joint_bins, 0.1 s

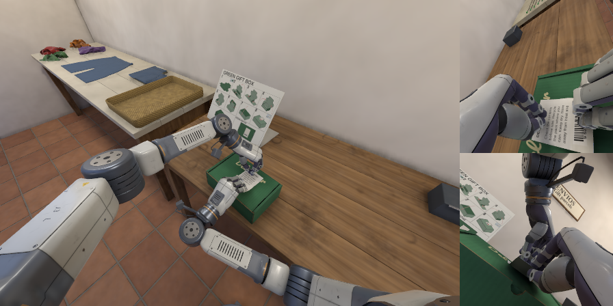R joints 16 -1 -58 88 94 105 -104, 501 -84 112, 55 -67 -50, 40 -32 86, 0, tips 14 40 124, 17 51 125, 5 50 124, -12 47 121, -27 49 109. L joints 74 0 -86 51 118 -63 -72, 548 -149 112, -5 -13 -99, 35 93 -14, 0, tips 14 -40 124, 22 -49 125, 4 -49 125, -13 -50 122, -27 -53 109. Torso joints 705. Base. Head -7 45. Camera 131 -11 640, 70 -9 -70, -12 -99 0

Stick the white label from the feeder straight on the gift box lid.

128 128 128 128 128 128 128 0 128 128 128 128 128 128 128 128 128 128 128 128 128 128 128 126 128 128 127 127 128 127 1 128 128 128 128 128 128 128 128 128 128 128 128 128 128 128 128 128 128 128 128 128
